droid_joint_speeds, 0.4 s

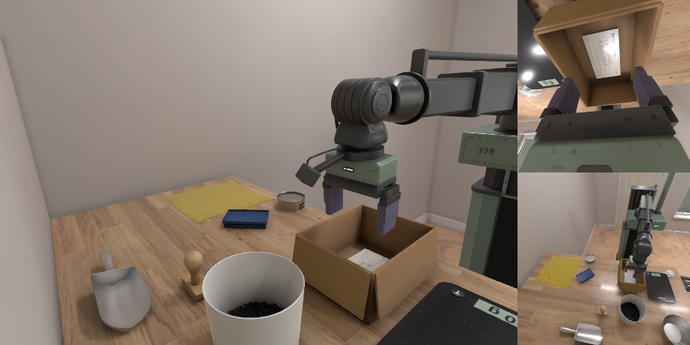R joints 9 124 133 -1 -94 -8, 686 -106 131, -7 0 -100, -2 -100 0, 87. Torso joints 754. Base. Camera 1080 134 336, -59 -76 -28, -78 62 -4

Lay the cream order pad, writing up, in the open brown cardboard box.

[0.00, -0.001, -0.001, 0.00, 0.01, 0.00, 0.07, 0.076, 0.000, 0.000, 0.000]
